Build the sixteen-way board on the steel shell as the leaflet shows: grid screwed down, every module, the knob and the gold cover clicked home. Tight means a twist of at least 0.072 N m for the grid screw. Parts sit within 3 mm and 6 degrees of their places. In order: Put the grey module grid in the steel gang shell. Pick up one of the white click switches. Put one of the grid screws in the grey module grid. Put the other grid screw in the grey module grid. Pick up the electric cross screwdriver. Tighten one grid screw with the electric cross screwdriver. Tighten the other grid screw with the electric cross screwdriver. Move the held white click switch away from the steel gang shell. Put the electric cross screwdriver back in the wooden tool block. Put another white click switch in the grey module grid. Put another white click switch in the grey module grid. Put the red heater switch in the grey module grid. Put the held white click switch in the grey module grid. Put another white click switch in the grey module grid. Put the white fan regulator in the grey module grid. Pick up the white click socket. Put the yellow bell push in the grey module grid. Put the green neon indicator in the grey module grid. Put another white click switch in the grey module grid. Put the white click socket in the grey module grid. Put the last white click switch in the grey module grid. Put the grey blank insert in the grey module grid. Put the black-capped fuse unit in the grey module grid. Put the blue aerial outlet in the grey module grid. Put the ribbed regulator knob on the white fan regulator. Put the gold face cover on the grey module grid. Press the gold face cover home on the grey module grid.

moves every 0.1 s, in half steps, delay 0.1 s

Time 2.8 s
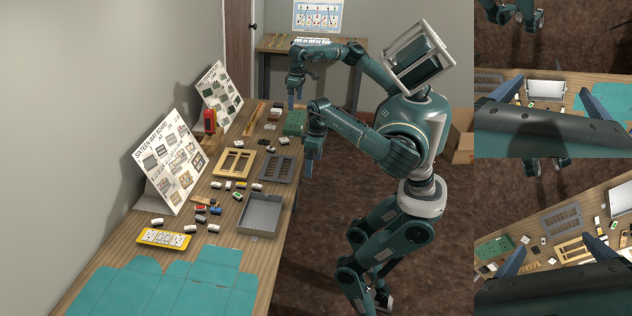C532 R557678652500600500459500409110e620636689 L557687542500600500458500409110e601641482

hold
R500496500 L500496500
R500482500e500482500 L500482500e500482500
R500466500e500464500 L500466500e500466500
R500452500e500454500 L500454500e500454500
R500446500e501452498 L500446500e501450502
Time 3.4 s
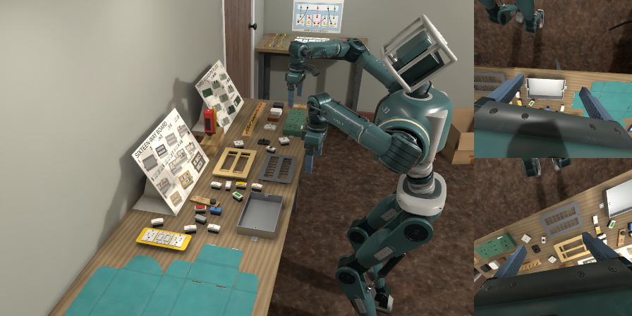C532 R557671652500600500459500409110e620630689 L557680542500600500458500409110e601635482

R500450500e501454498 L500448500e501452502
R500456500e500458500 L500456500e500456500
R500458500e500458500 L500458500e500458500
R500458500e500458500 L500458500e500458500
R500466500e499462502 L500466500e498462499
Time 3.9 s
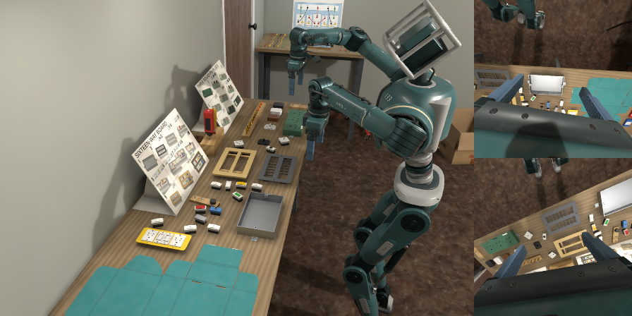C532 R557659651500600500459500409110e620618689 L557668542500600500458500409110e601623482

R500480500e499472504 L500480500e497474497
hold
hold
hold
hold
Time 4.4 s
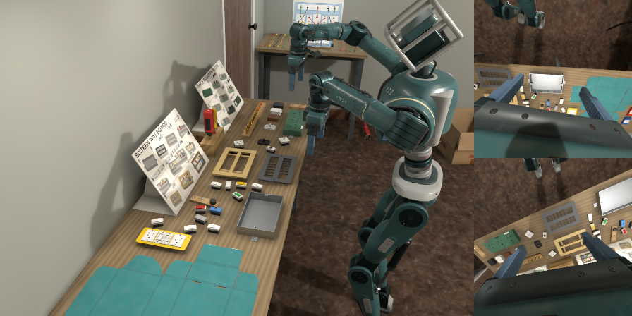C532 R557656652500600500459500409110e620615689 L557665542500600500458500409110e601619482

hold
hold
R500500500 L496502501501500502500
L489506503503498505500
L480512504506498508500
L471516506509498513500e500516492
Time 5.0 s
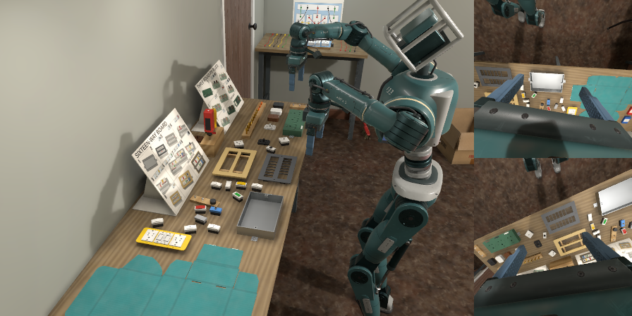C532 R557656651500600500459500409110e620615689 L556666543497600501459500409110e601621481

L464520510511498518500e500520492
L456522514512498522500e499528489
L451524518515498526500e495538488
L443524522519500529500e495540488
L441522530520504531500
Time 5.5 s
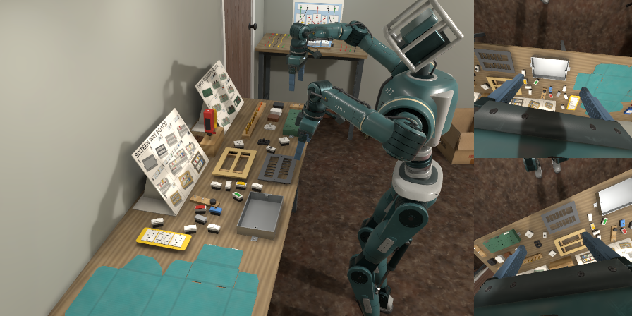C532 R557656652500600500459500409110e620614689 L544672546478597513460503408110e600629478

L438518540521506534500
L436512552524508539500e485552493
L441506564527512542500e485556495
L447496578530518545500e479562500
L458482592532524547500e474558505
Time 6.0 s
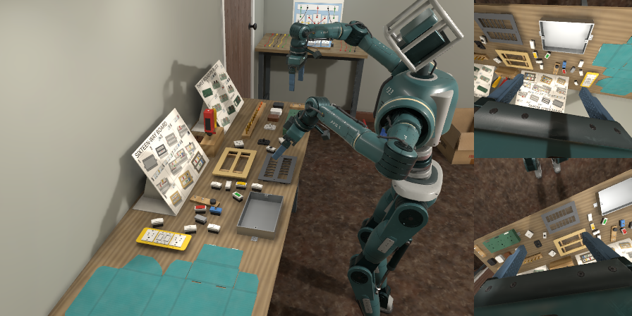C532 R557656651500600500459500409110e620615689 L528676559450579535451508413110e595644477

L470468606533528550500
L485454617534534554500
L507438623535542559500e465548521
L529420626533548564500e463538526
L552402626530552572500e457534531
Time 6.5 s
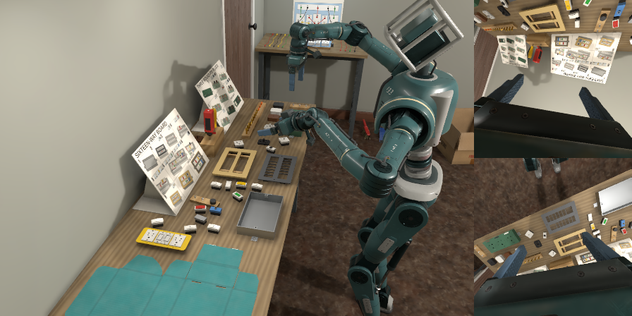C532 R557656652500600500459500409110e620615689 L524667586439541568427503432110e588656481

L573396616527554577500e453522538
L591398601521556584500e455512537
L606408584516554586500e457504539
L616426571511552589500
L624450559506552590500
